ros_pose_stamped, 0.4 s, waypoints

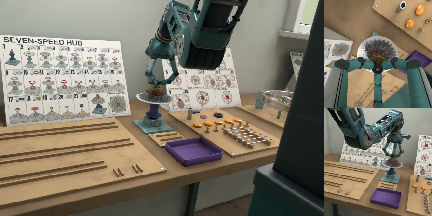R 563 -165 149, 0 0 -100, -100 3 0, 22, tips 0 -19 137, 16 9 137, -17 10 137. Base. Camera -198 317 367, 79 -53 -32, -52 -84 11
pose: {position: {x: 0.5627, y: -0.1646, z: 0.1491}, orientation: {x: -0.697, y: 0.717, z: 0.000, w: 0.001}}
gripper: {position: 0.0216}
thumb: {thumb_x: 0.0000, thumb_y: -0.0191, thumb_z: 0.1371}
index: {index_x: 0.0160, index_y: 0.0093, index_z: 0.1371}
middle: {middle_x: -0.0170, middle_y: 0.0098, middle_z: 0.1371}
base: {forward: 0.0000, left: 0.0000, turn_left: 0.000}

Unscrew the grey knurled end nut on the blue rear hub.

pose: {position: {x: 0.5627, y: -0.1640, z: 0.1484}, orientation: {x: -0.796, y: 0.605, z: 0.000, w: 0.000}}
gripper: {position: 0.0044}
thumb: {thumb_x: 0.0000, thumb_y: -0.0132, thumb_z: 0.1320}
index: {index_x: 0.0060, index_y: 0.0033, index_z: 0.1290}
middle: {middle_x: -0.0080, middle_y: 0.0042, middle_z: 0.1302}
